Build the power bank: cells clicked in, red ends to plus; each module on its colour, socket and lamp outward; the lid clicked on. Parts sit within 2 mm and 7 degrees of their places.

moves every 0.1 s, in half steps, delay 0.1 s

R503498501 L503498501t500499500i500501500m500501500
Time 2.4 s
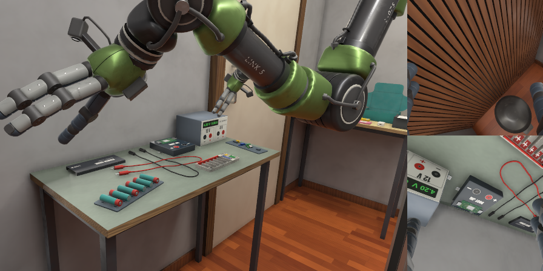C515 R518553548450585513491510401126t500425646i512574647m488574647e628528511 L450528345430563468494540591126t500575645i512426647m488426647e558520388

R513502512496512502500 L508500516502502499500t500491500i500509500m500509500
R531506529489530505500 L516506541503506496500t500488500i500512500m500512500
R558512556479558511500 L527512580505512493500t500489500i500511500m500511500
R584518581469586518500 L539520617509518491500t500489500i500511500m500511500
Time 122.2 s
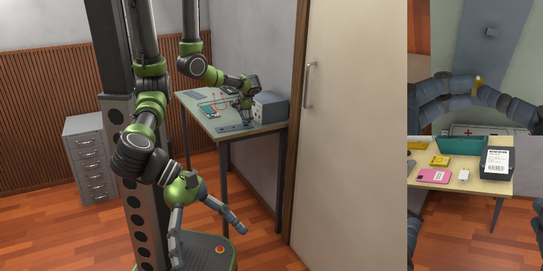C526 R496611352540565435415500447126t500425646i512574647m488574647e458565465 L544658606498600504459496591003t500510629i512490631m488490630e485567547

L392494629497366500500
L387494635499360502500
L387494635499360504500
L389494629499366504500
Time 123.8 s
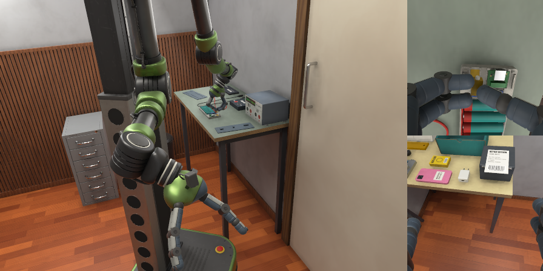C526 R497611352540564435415500447126t500425646i512574647m488574647e458565465 L511656646496600497405495471003t500510629i512490631m488490631e503562580

L501524498
L500516497
hold
hold
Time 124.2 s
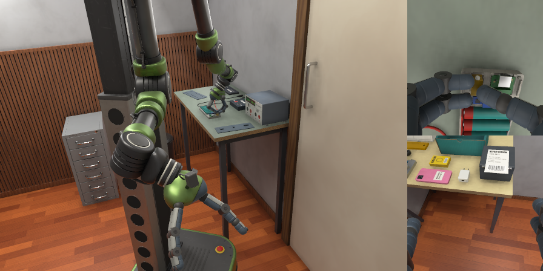C526 R497611352540565435415500447126t500425646i512574647m488574647e458565465 L511660646496600499405496470003t500510629i512490631m488490631e504561582

L498500499
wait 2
Lt500497498i500503498
Lt500499499i500501499m500501499
Lt500501500i500499500m500499500
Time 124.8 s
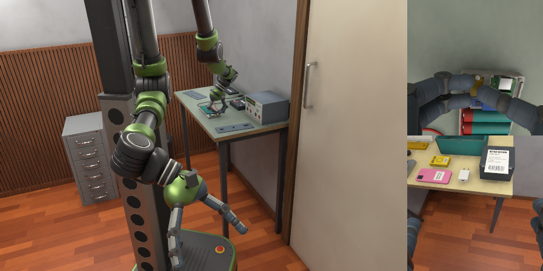C526 R497611352540564435415500447126t500425646i512574647m488574647e458565465 L511660645496600499405496470003t500510629i512490631m488490631e504561582

Lt500502500i500498500m500497500
Lt500504500i500496500m500496500
Lt500504500i500495500m500495500
Lm500497500
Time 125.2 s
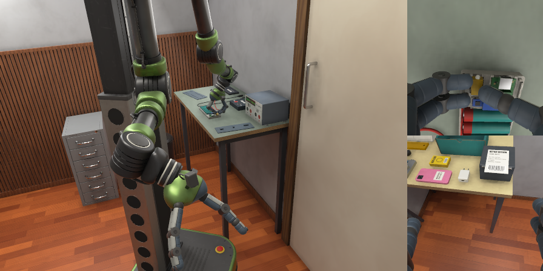C526 R497611352540564435415500447126t500425646i512574647m488574647e458565465 L511660645496600499405496470008t500513629i512488631m488488631e504561582

Lt500502500i500498500
hold
hold
L498478499
L498458499
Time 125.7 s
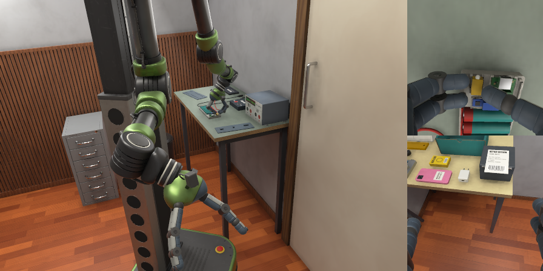C526 R497611352540564435415500447126t500425646i512574647m488574647e458565465 L511660645496600499405496470013t500515629i512485631m488486631e504561582

L498444499
L498444499
L498458499
hold
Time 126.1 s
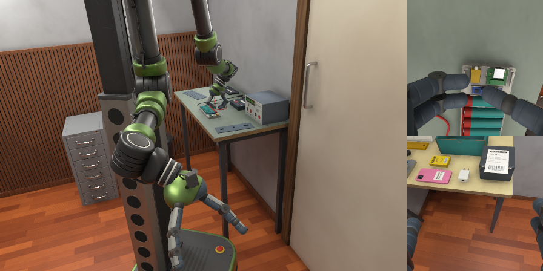C526 R497611352540564435415500447126t500425646i512574647m488574647e458565465 L511652645496600499405496470013t500515629i512485631m488486631e502563578

hold
hold
hold
Lt500500501
Lt500507507i500493506m500493506
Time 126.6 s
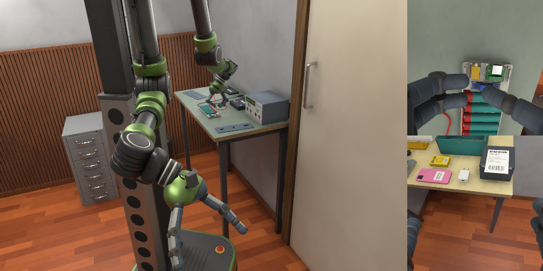C526 R497611352540564435415500447126t500425646i512574647m488574647e458565465 L511651646496600499405496470013t500515629i512485631m488486631e502563577

Lt500526517i500475516m500475516
Lt500547517i500459517m500459517
Lt500549510i500452510m500452510
hold
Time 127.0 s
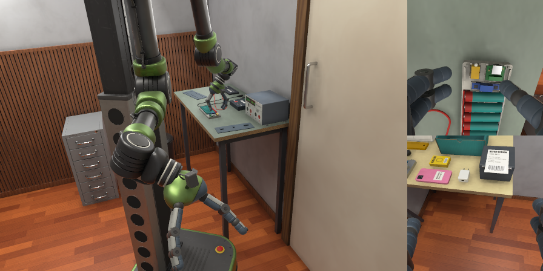C526 R497611352540564435415500447126t500425646i512574647m488574647e458565465 L511651645496600499405496470072t500547647i512457648m488457648e502563577

Lt500520497i500478498m500477498
Li500489498m500489498
hold
L501498498500498500500t500497499i500504499m500503499
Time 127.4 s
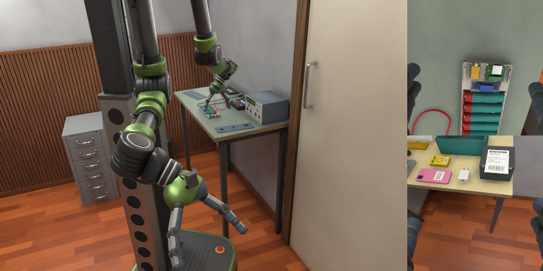C526 R497611352540564435415500447126t500425646i512574647m488574647e458565465 L511651646496600499405496470126t500574646i512428647m488427647e502563577

L507496495503482500500t500488500i500512500m500511500
L515492489505460497500i500512500m500511500
L527488481511430494500t500489500i500511500m500511500
L538484475516404490500t500489500i500511500m500511500
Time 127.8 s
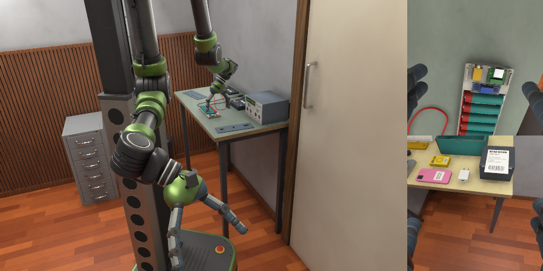C526 R497611352540564435415500447126t500425646i512574647m488574647e458565465 L512650645497600500409497459109t500564646i512439647m488437647e502563577

L543480469519384487500t500499500i500501500m500499500
L546478466517374483500t500495500i500503500m500503500
L544476465513368482500t500496500i500503500m500503500
L543476460506366481500t500496500m500503500
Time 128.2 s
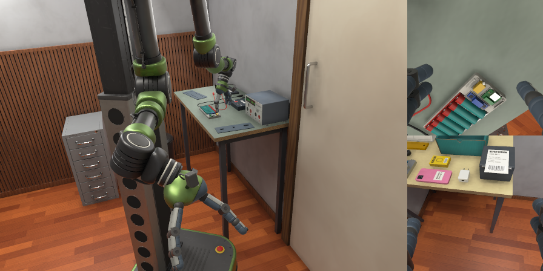C526 R497611352540564435415500447126t500425646i512574647m488574647e458565465 L520647641501599510449509414098t500558646i512444647m488442647e500564574

L538476459493366486500t500497500m500503500
L535476457484366491500t500499500i500501500m500500499
L530476454474368499500t500496500i500503500m500503500
L525476450472368505500t500500499i500501500m500499500
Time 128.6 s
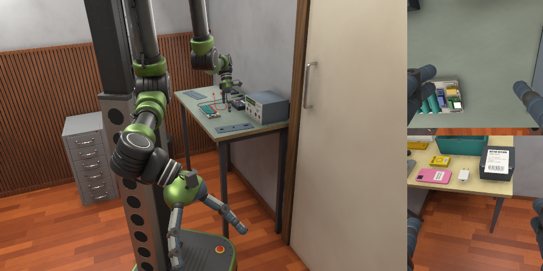C526 R496611352540565435415500447126t500425646i512574647m488574647e458565465 L526644634500600509520509402091t500554646i512447647m488445647e497565568

L521476446476368509500t500496500i500504500m500502500
L515476441482368508500t500501500i500499500
L510476434495368506500
L505474430503368503500
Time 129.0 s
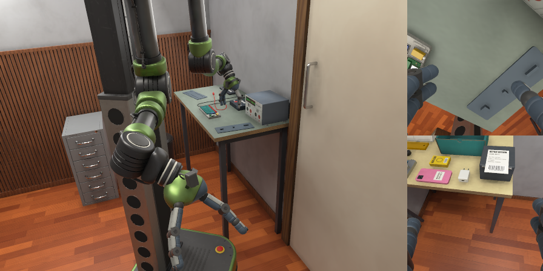C526 R497611353540564435415499447126t500425646i512574647m488574647e458565465 L529640626495600495579501439087t500552646i512449647m488447647e495567561

L504474429510370498500m500501500
L503474433515378495500
L504478445514398493500
L503484457511422494500
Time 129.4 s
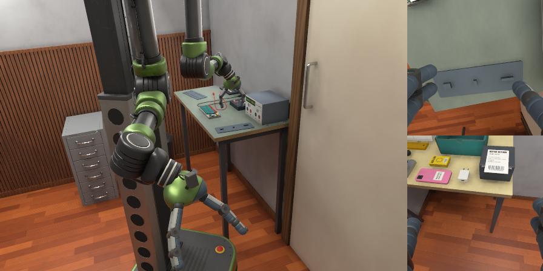C526 R496611352540565435415500447126t500425646i512574647m488574647e458565465 L530637615497600497600503504088t500553646i512448647m488448647e488566539

L501490477507450495500
hold
L500498497
L498500499500498500500
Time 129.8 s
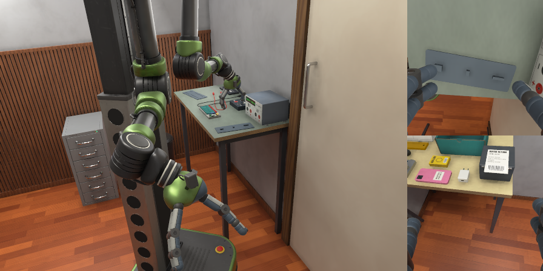C526 R496611352540565435415500447126t500425646i512574647m488574647e458565465 L530635611500600500595500531088t500553646i512448647m488448647e483563527

hold
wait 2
B493502500
B482506500
B468511500
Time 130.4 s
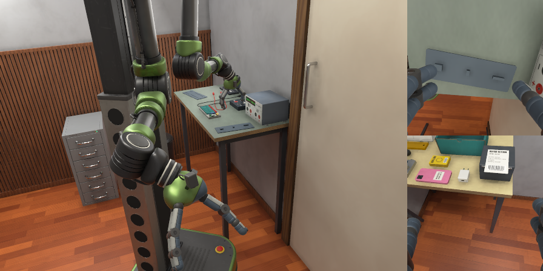C526 R496611352540565435415500447126t500425646i512574647m488574647e458565465 L530635611500600500595500532088t500553646i512448647m488448647e482563527

B456515501
B447518501
B441520501
B439520501
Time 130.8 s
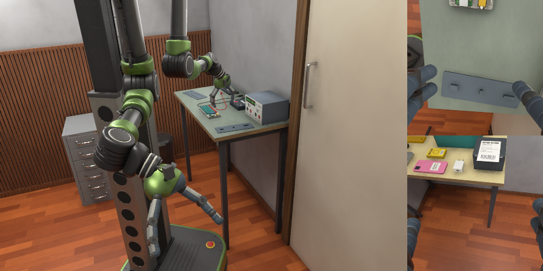C526 R482611363540565435415500447126t500425646i512574647m488574647e444565476 L515635622500600501595500532088t500553646i512448647m488448647e468563538

B440520501
B445518501
B452516500
B462513500
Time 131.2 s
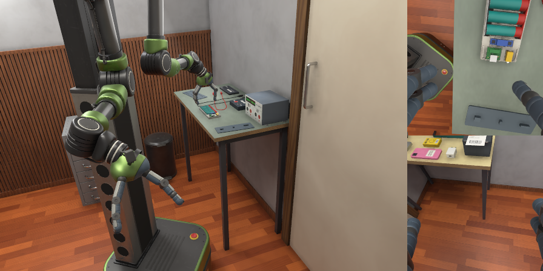C526 R460611379541564435415500447126t500425646i512574647m488574647e422565491 L493635638500600500595500532088t500553646i512448647m488448647e446563553

B474509500
B487505501
B496504500
B500509500
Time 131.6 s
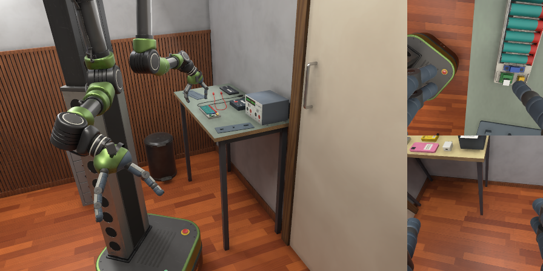C526 R450610387541564435416500446126t500425646i512574647m488574647e412565499 L482635646501600500595499532088t500553646i512448647m488448647e436563561

B500518500
B500527500
B499536500
B498543500
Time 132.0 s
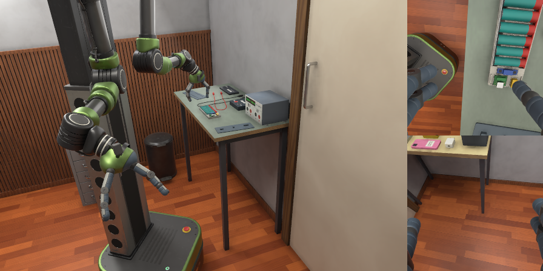C526 R453612391541565436416500446126t500425646i512574647m488574647e414565505 L485634650500600501595500532088t500553646i512448647m488448647e438563567

B497550501
B498555501
B499560500
B499564500
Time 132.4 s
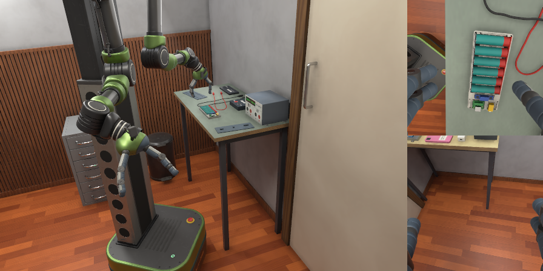C526 R457611410541564435416500446126t500425646i512574647m488574647e419565525 L489635669500600500595500532088t500553646i512448647m488448647e443563587

B498567500
B498568500
B498569500
B498569501
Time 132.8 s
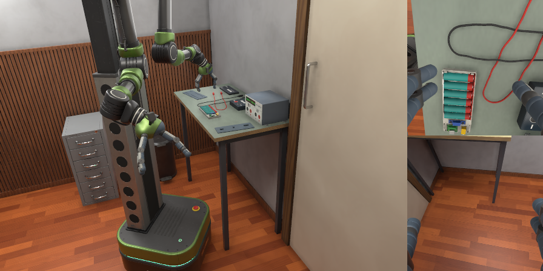C526 R465611435541565436416500446126t500425646i512574647m488574647e427565551 L497635694500600501595500532088t500553646i512448647m488448647e451563613

B498567501
B498563500
B498559500
B498554500
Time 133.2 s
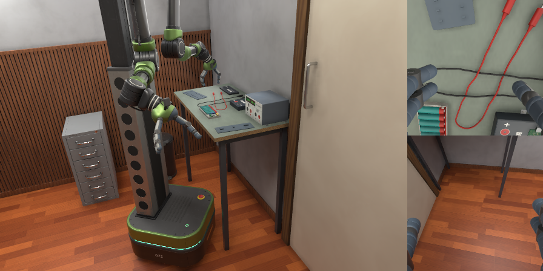C526 R473611464541564435416499446126t500425646i512574647m488574647e435565578 L505635723500600500595500532088t500553646i512448647m488448647e458563641

B499547500
B499540500
B499533500
B499526500
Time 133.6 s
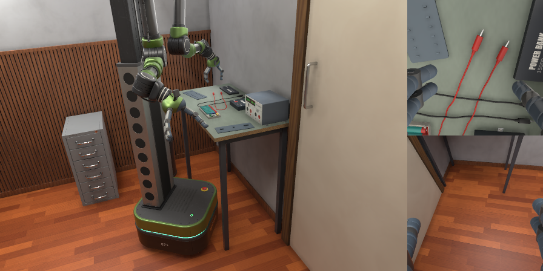C526 R479610485541564435416499446126t500425646i512574647m488574647e440565598 L511635744500600500595500532088t500553646i512448647m488448647e464563660

B500517500
B500508500
hold
hold
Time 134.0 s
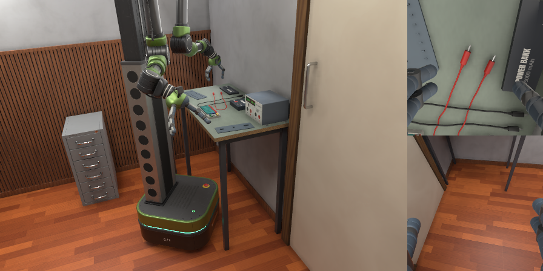C526 R481610494541564435416499446126t500425646i512574647m488574647e442565606 L513635753500600500595500532088t500553646i512448647m488448647e466563668

hold
hold
hold
hold
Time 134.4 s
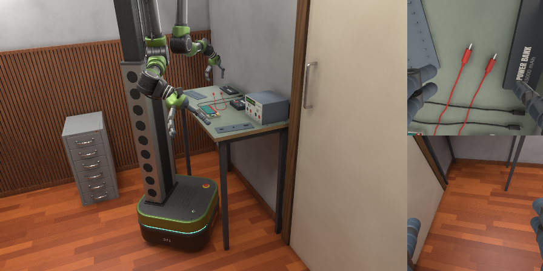C526 R481611493541565436416500446126t500425646i512574647m488574647e442565605 L513635752500600500595500532088t500553646i512448647m488448647e466563668

hold
hold
hold
L512510516
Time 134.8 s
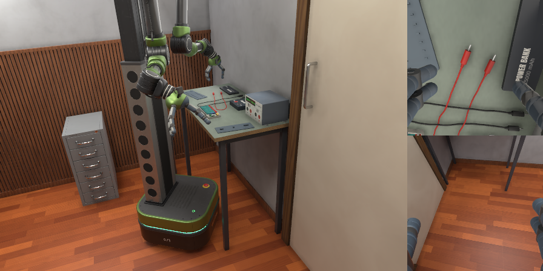C526 R481611494541564435416500446126t500425646i512574647m488574647e442565606 L513635753500600500595500532088t500553646i512448647m488448647e466563668

L528524538
L551542569
L569554594
L580562606
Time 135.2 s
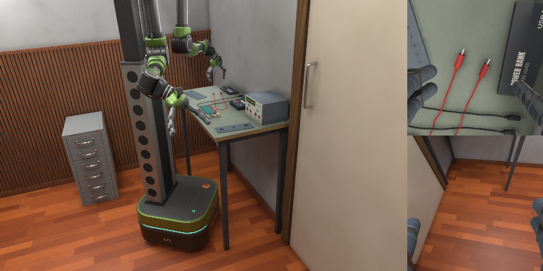C526 R481611493541565436416500446126t500425646i512574647m488574647e442565606 L516638757500600500595500532088t500553646i512448647m488448647e468565674

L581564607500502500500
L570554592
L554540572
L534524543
